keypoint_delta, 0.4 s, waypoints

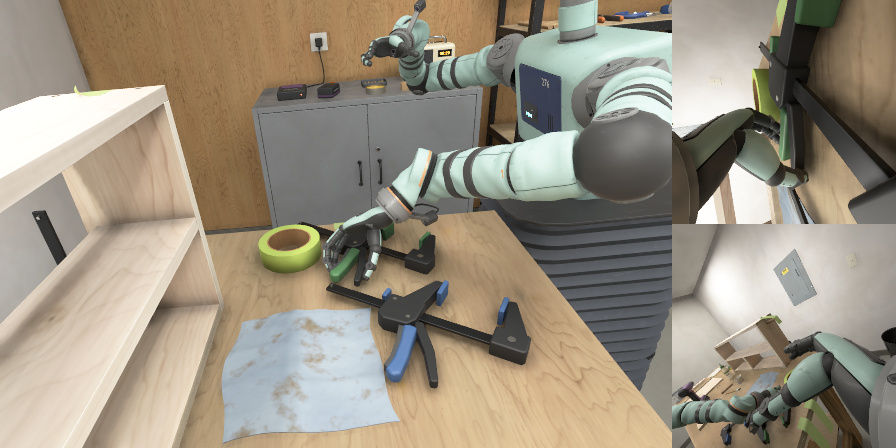R 108 122 932, 16 19 -97, -99 -1 -16, 81, tips 13 -10 103, 18 89 104, 3 90 105. L -12 407 579, -32 75 -58, 87 0 -48, 49, tips 12 -8 104, 18 -69 105, 3 -69 106. Camera 422, -4 48 88, 100 8 0

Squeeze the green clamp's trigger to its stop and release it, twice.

R500500500500500500500500500 L495500504466500518533500480t505451483i499536489m500519495
